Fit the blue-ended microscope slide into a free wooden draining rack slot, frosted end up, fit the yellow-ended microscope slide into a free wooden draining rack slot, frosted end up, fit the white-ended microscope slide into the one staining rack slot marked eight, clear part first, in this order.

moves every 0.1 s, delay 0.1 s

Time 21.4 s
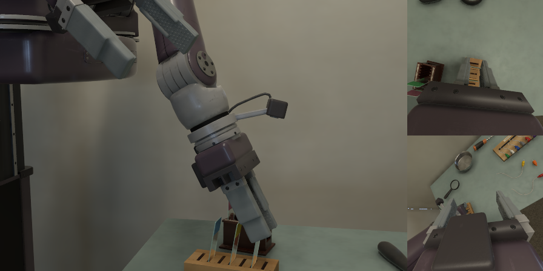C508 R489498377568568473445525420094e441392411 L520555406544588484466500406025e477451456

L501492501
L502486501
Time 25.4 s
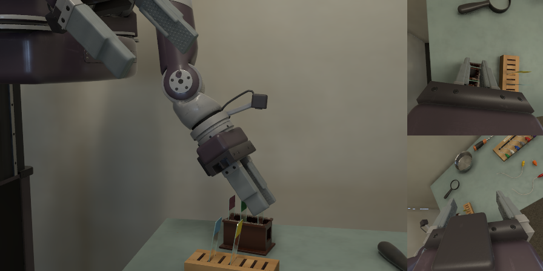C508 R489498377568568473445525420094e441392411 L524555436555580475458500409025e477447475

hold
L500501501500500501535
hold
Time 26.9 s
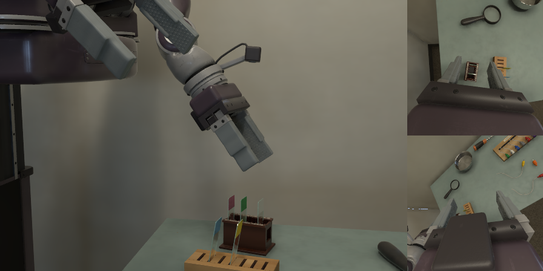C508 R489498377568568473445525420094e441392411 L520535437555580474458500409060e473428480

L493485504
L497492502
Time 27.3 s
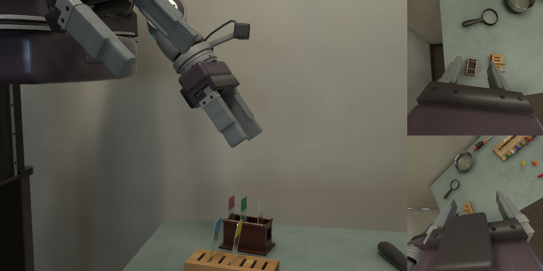C508 R489498377568568473445525420094e441392411 L517528439555580475458500409060e470422483

hold
hold
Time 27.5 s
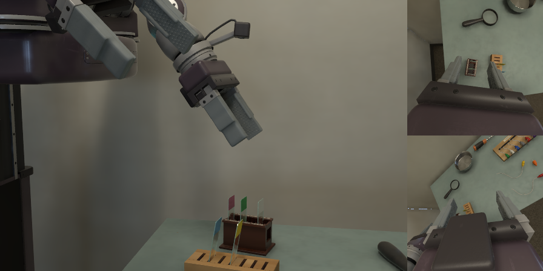C508 R489498377568568473445525420094e441392411 L517528439555580475458500409060e470421482

hold
hold
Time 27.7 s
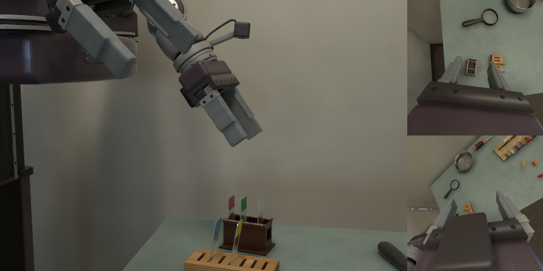C508 R489498377568568473445525420094e441392411 L517528439555580475458500409060e470421482

hold
hold
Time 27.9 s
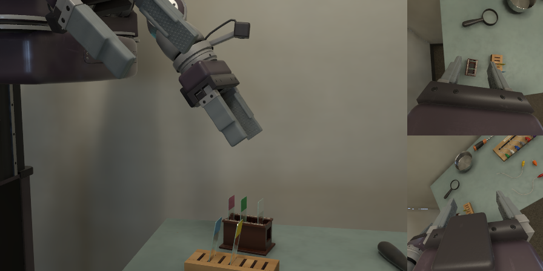C508 R489498377568568473445525420094e441392411 L517528439555580475458500409060e470421482

hold
hold
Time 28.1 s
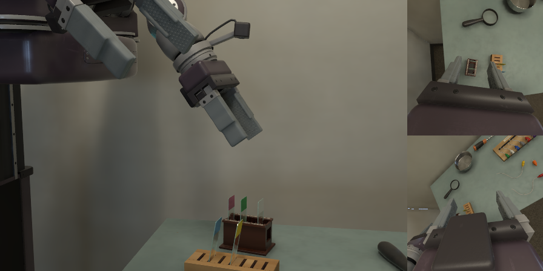C508 R489498377568568473445525420094e441392411 L517528439555580475458500409060e470421482

done
